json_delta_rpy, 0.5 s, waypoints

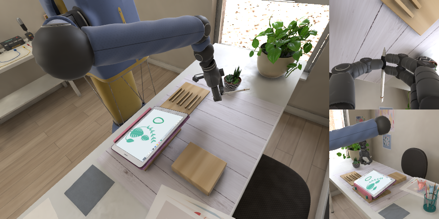R 730 94 99, 21 25 -94, -55 83 10, 3, tips 0 -14 159, 15 11 160, -15 12 160. Base. Camera 1013 -506 698, -53 45 -72, 73 67 -12

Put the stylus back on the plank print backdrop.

{"arm": {"position": {"x": 58.2, "y": 88.4, "z": -43.3}, "rotation": {"roll": -11.4, "pitch": 10.1, "yaw": -24.5}, "grip": 0.00, "thumb": {"thumb_x": 0.0, "thumb_y": 16.0, "thumb_z": -11.1}, "index": {"index_x": 0.0, "index_y": -13.0, "index_z": -6.4}, "middle": {"middle_x": 0.0, "middle_y": -12.7, "middle_z": -7.3}}, "base": {"forward": 0.0, "left": -0.1, "turn_left": 0.0}}
